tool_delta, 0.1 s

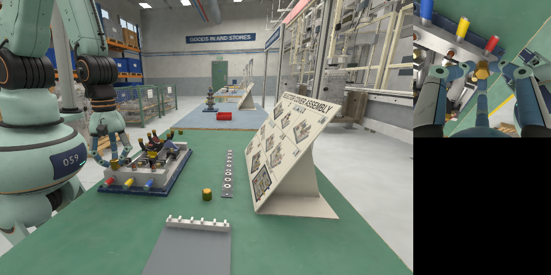R -277 228 526, 1 100 1, -98 1 18, 27, tips 0 -21 146, 17 11 146, -19 12 147. Base. Camera 1120, 0 29 96, 100 2 0

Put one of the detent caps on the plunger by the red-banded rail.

R500500500500501452506t500497500i503502500m497502499 B500500500
